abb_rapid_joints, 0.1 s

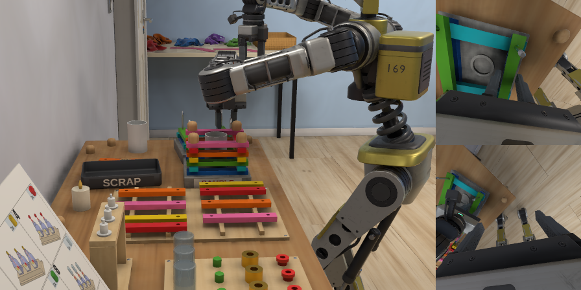R joints 104 20 -85 97 -76 98 -101, 402 -30 243, 0 0 -100, 0 -100 0, 110. L joints 70 38 -79 109 75 -94 21, 405 130 60, 0 0 -100, -74 -67 0, 32. Torso joints 369. Base. Camera -416 1614 509, 48 -83 -28, -87 -50 1
T_ROB_R: MoveAbsJ [104.0,20.0,-84.8,97.0,-75.5,98.1,-101.3], vmax, fine, tool0;
T_ROB_R: g_MoveTo 110.0;
T_ROB_L: MoveAbsJ [70.4,38.3,-79.1,109.1,75.1,-93.5,20.8], vmax, fine, tool0;
T_ROB_L: g_MoveTo 31.8;
Set_torso [369.1];
Set_base [0.0,0.0,0.0];

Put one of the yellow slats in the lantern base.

T_ROB_L: MoveAbsJ [70.7,38.4,-78.8,109.3,75.4,-93.8,20.9], vmax, fine, tool0;
